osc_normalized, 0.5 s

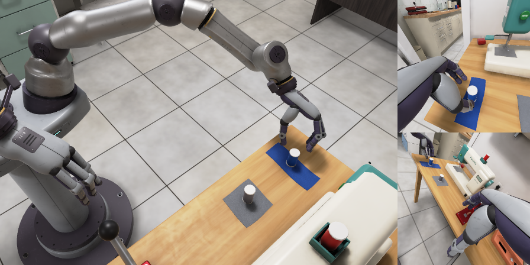R 464 0 246, 0 0 -100, 91 42 0, 106, tips 16 -12 136, 28 115 137, 6 116 138, -18 116 134. L 698 526 71, 25 -43 -87, -87 -50 0, 54, tips 16 -16 137, 26 -86 138, 5 -87 138, -15 -87 133. Camera 896 -64 815, -44 45 -78, 72 70 0

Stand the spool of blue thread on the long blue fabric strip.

[0.000, 0.000, 0.000, 0.000, 0.000, 0.000, -1.00, 0.000, 0.000, 0.000, 0.000, 0.000, 0.000, 0.000, 0.000, 0.000, 0.000, 0.000, 0.000, -0.194, -0.035, 0.502, 0.000, 0.000, 0.000, -0.01, 0.000, 0.000, 0.000, 0.000, 0.000, 0.000, 0.000, 0.000, 0.000, 0.000, 0.000, 0.000]
